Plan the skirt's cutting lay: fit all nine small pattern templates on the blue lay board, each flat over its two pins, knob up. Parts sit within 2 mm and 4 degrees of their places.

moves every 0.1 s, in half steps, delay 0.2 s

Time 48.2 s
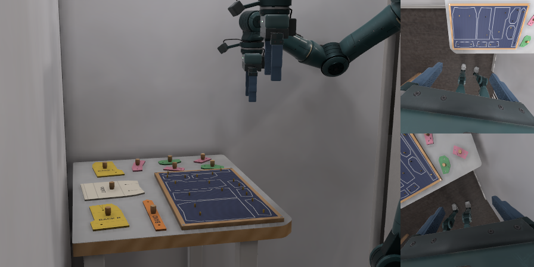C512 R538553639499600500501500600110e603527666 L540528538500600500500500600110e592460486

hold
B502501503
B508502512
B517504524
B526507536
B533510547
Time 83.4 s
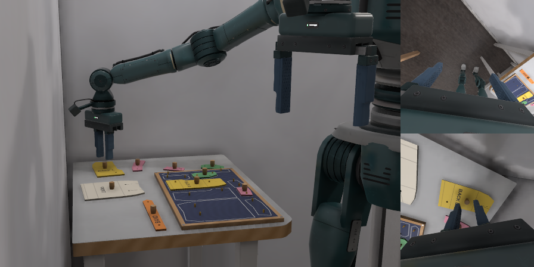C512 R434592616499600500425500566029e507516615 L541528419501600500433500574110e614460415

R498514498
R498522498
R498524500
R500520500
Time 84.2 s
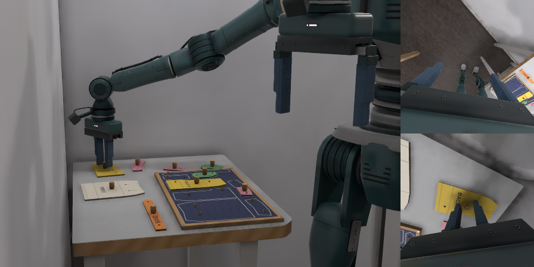C512 R434598615500600501425499566022e505519611 L541528419501600500433500574110e614460415

hold
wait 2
R500492500
R500482500
R505470497498498500500
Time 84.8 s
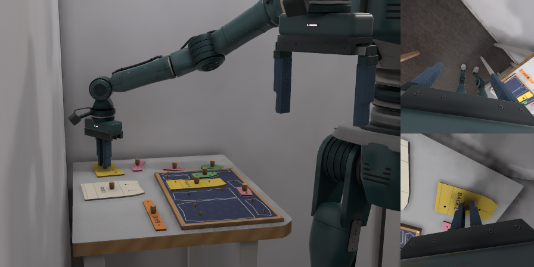C512 R434598615499600501425499566011e505519611 L541528419501600500433500574110e614460415

R512462488498492500500
R533460471500480500500
R556466450500466500500
R580478429500454498500
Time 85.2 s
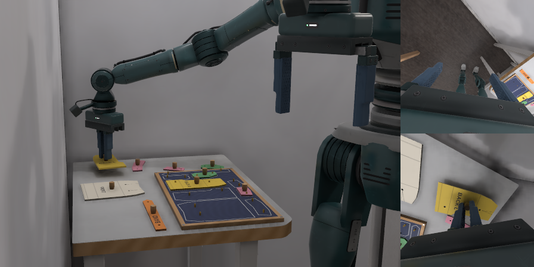C512 R436591614499600500422499562011e508516616 L540528419501600500433500574110e614460415

R592490415498446498500
R599498408498440498500
R601500410498438498500
R601500410498438498500
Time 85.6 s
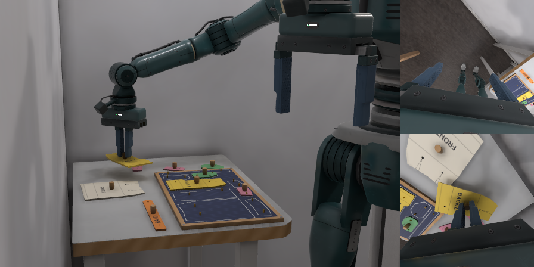C512 R453587598499600501405498532011e517510629 L541528419501600500433500574110e614460415

R601500408498440500500
R601500408498440500500
R599500410500440500500
R596500412500440500500
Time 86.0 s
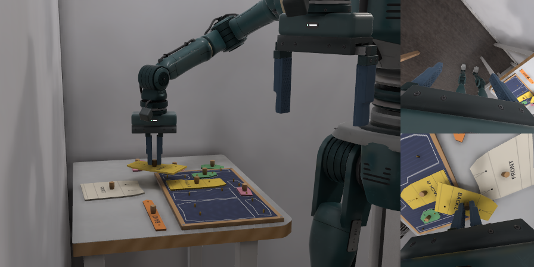C512 R475587579499600500401499487011e521507633 L541528419501600500433500574110e614460415

R595502411498440498500e489536476
R583508422498448498500e500554472
R566514437500458500500e505556470
R545518460500474500500
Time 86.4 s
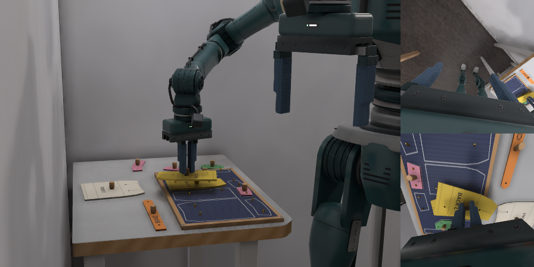C512 R495588560499600500416499446011e519510630 L541528419501600500433500574110e614460415

R521520481498488500500
R507516493
R502512498
R500506500500500500500
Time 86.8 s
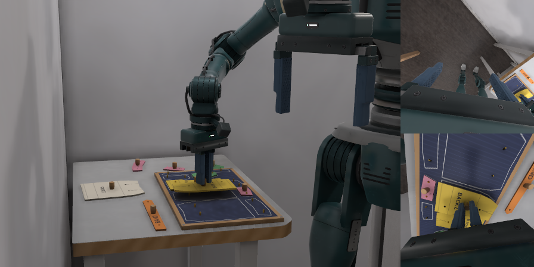C512 R503592553499600499426499432011e520520625 L541528419501600500433500574110e614460415

hold
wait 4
R498504500
R500508500500498500500
R500512500
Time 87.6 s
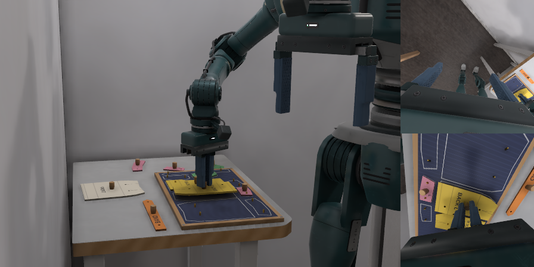C512 R503593553499600499426499432011e521520625 L541528419501600500433500574110e614460415

R500512500
R500510500
R500506500
hold
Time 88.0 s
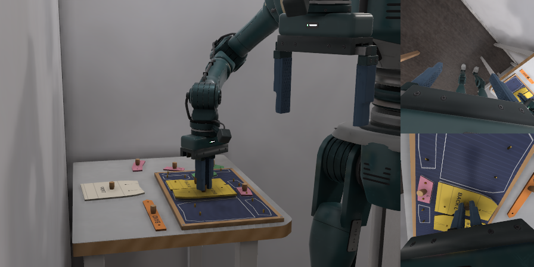C512 R503595553499600499427499432011e521521624 L541528419501600500433500574110e614460415

hold
R500500500500500500518
hold
hold
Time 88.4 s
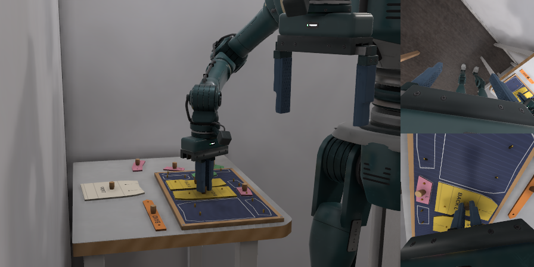C512 R503596553499600499427499432012e521522624 L541528419501600500433500574110e614460415

hold
R500498500
R500492500
R498486500
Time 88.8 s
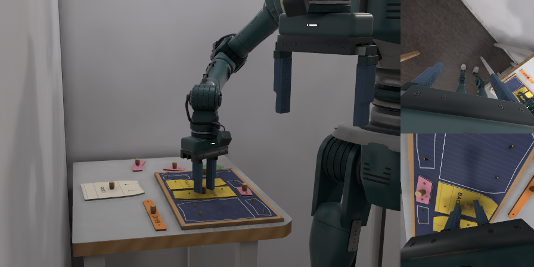C512 R503596553499600499427499432029e521522624 L541528419501600500433500574110e614460415

R494478501
R485476506
R462482512
R434490518
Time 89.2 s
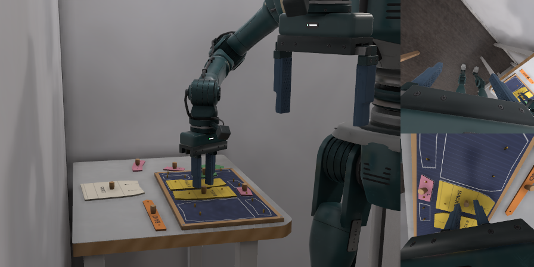C512 R502592553499600499427499432029e520520625 L541528419501600500433500574110e614460415

R407498526
R390500530e481492491
R386500533
R384500533
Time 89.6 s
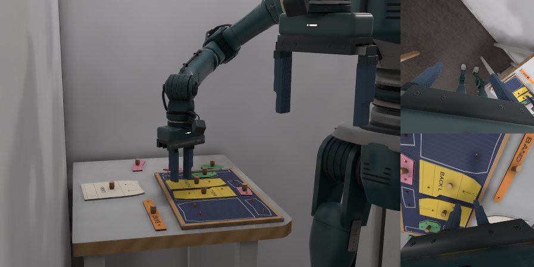C512 R487590558499600500427499432029e516515625 L541528419501600500433500574110e614460415

R382502532
R388504531502500500500
R400508529
R422510522
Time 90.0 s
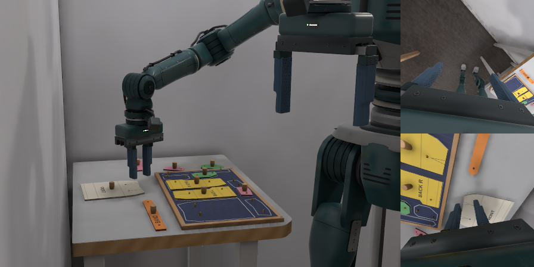C512 R462590565499600499427499432029e512516620 L541528419501600500433500574110e614460415

R451508515
R476506509
R491504503
hold
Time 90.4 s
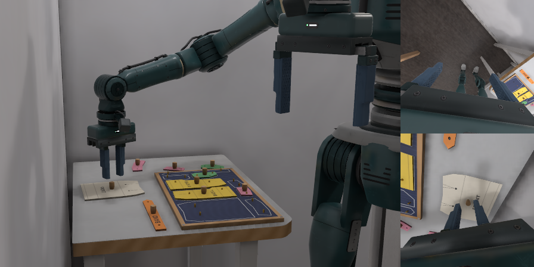C512 R447592569500600500427499432029e507520612 L540528419501600500433500574110e614460415

hold
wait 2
R500506500
R500514500
R500522498
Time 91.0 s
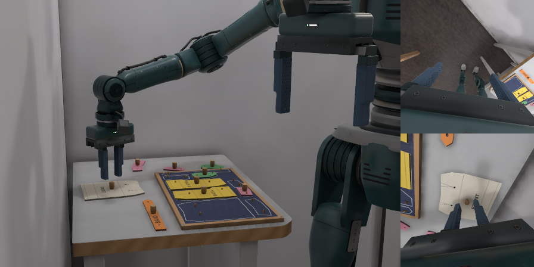C512 R446592569499600500427499432029e507520611 L541528419501600500433500574110e614460415

R498524500
R500520500
R500514500500500500470
hold
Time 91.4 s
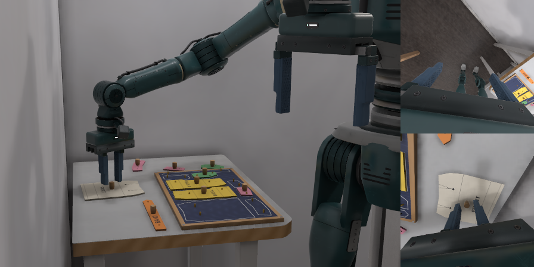C512 R446596569499600500427499432029e507522610 L541528419501600500433500574110e614460415

hold
hold
hold
hold
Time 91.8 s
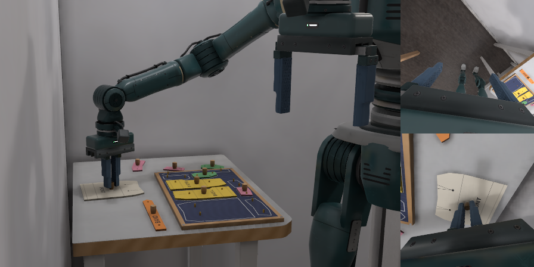C512 R446598569499600500427499432012e507523609 L541528419501600500433500574110e614460415

R500498500
R500492500
R502482500
R504470499498504500500
R507462495498512500500
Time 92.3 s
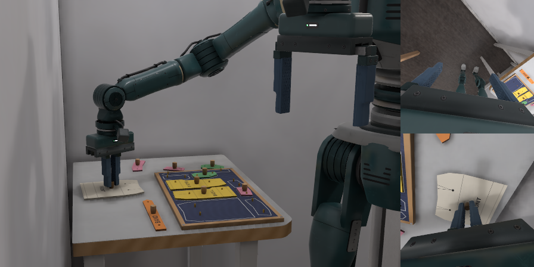C512 R446596569499600500427499432012e507522610 L540528419501600500433500574110e614460415

R520460487500532500500
R534464477500552500500
R547478469500568500500
R556488464500582500500
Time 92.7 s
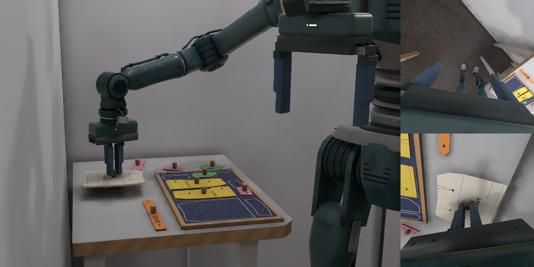C512 R450589567499600500417499445012e507519613 L540528419501600500433500574110e614460415

R561498461498588498500e526532500
R561500461498590498500
R561500461500592498500
R561500461500592500500
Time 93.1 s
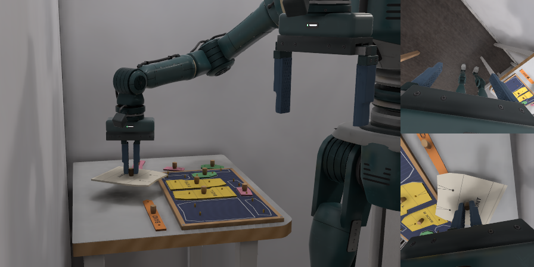C512 R462587559499600499400499502012e512522615 L541528419501600500433500574110e614460415

R561500461500590500500
R559500460500590500500
R561500461500592498500
R561500461498592498500e550556463
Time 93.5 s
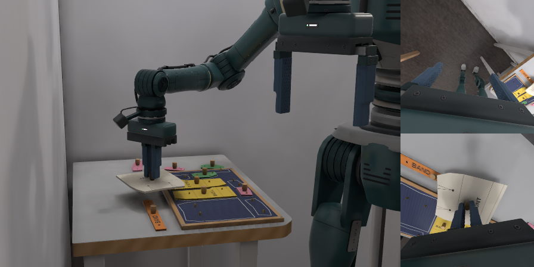C512 R475587551499600500423499564012e518531613 L541528419501600500433500574110e614460415

R561500461500590500500
R563500461500590500500
R561500459500592500500
R559500460500590500500
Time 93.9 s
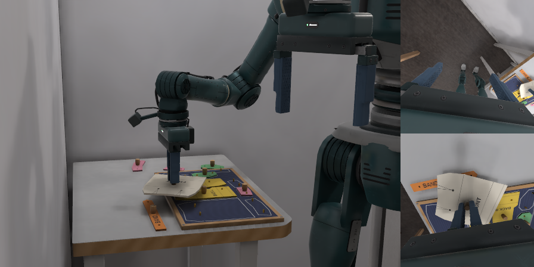C512 R490587541499600500489500599012e532546603 L541528419501600500433500574110e614460415

R561502461500590498500
R558504462500586498500
R552508467500576500500
R540514474500562500500
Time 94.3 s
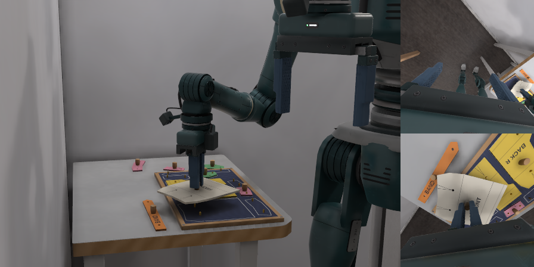C512 R501587534500600500546500589012e542553593 L541528419501600500433500574110e614460415

R525518484500538500500
R513520492500518500500
R507516497
R500510498500502500500
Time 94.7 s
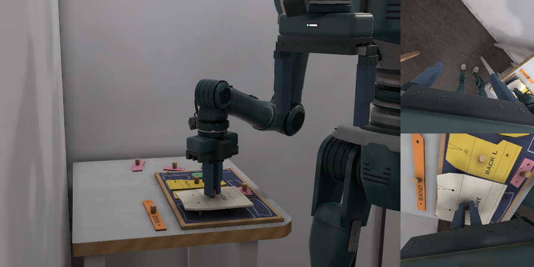C512 R509591529500600500577500564012e556557584 L541528419501600500433500574110e614460415

hold
hold
R500500500
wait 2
R502500498
